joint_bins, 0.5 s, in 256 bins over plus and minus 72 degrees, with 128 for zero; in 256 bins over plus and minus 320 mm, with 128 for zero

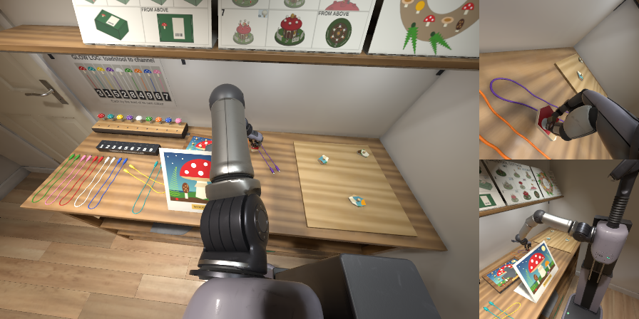R joints 151 68 -67 71 140 49 -55, 24 -655 65, 0 0 -100, -100 -6 0, 2, tips 13 28 105, 13 48 106, 5 38 55, -9 36 48. Torso joints 837. Base. Head -85 52. Camera 57 -78 682, 5 -61 -79, -100 -9 0

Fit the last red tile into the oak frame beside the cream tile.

128 128 128 128 128 128 128 0 128 129 128 128 128 128 128 128 128 128 128 128 128 185 128 128 128 128
